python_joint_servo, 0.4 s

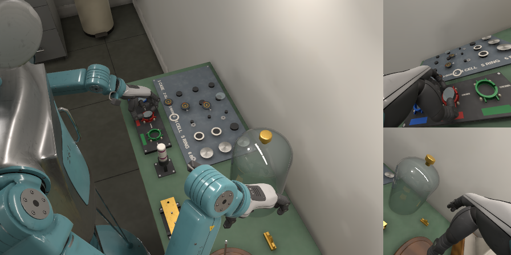R joints 36 32 -7 125 32 -109 24, 478 -284 218, 0 0 -100, 100 0 0, 96, tips 15 -12 123, 21 106 124, 4 106 125. L joints -17 30 -6 133 8 -66 53, 361 251 20, 10 -27 -96, -94 -34 0, 16, tips 17 -25 106, 17 -68 108, 6 -44 65. Torso joints 325. Base. Camera 261 -584 955, 18 61 -77, 94 -33 -4
right.servo_j([0.625, 0.559, -0.125, 2.186, 0.562, -1.900, 0.427])
right.gripper.move(0.096)
right.move_thumb(0.015, -0.012, 0.123)
right.move_index(0.021, 0.106, 0.124)
right.move_middle(0.004, 0.106, 0.125)
left.servo_j([-0.298, 0.527, -0.113, 2.329, 0.144, -1.150, 0.919])
left.gripper.move(0.016)
left.move_thumb(0.017, -0.025, 0.106)
left.move_index(0.017, -0.068, 0.108)
left.move_middle(0.006, -0.044, 0.065)
torso.move(0.325)
base.move(0.000, 0.000, 0.000)

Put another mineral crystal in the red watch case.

left.servo_j([-0.305, 0.524, -0.115, 2.312, 0.138, -1.128, 0.916])
left.gripper.move(0.001)
left.move_thumb(0.017, -0.027, 0.106)
left.move_index(0.018, -0.065, 0.106)
